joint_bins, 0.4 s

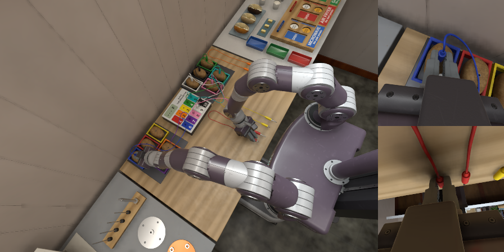R joints -21 46 30 94 20 48 5, 251 -52 18, -64 3 -77, -5 -100 0, 11. L joints 14 56 24 65 1 -17 -1, 692 345 73, 75 19 -63, 24 -97 -1, 11. Torso joints 775. Base. Camera 247 344 1017, 30 -26 -92, -83 -54 -12

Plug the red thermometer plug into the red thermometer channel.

120 91 123 147 113 120 131 0 128 127 128 129 125 129 129 69 128 128 128 128
